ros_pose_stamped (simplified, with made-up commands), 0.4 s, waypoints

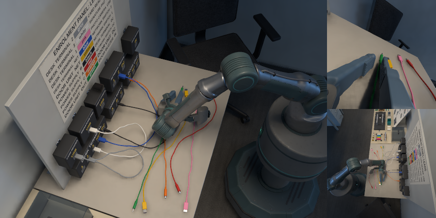R 549 173 21, 23 -91 -34, -94 -29 15, 17. Base. Camera 116 1003 1254, 30 -48 -82, -86 -52 -1
pose: {position: {x: 0.5491, y: 0.1728, z: 0.0208}, orientation: {x: 0.682, y: -0.450, z: 0.425, w: 0.390}}
gripper: {position: 0.0170}
base: {forward: 0.0000, left: 0.0000, turn_left: 0.000}

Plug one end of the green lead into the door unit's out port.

pose: {position: {x: 0.5567, y: 0.1564, z: 0.0208}, orientation: {x: 0.678, y: -0.458, z: 0.423, w: 0.390}}
base: {forward: 0.0001, left: -0.0005, turn_left: 0.000}
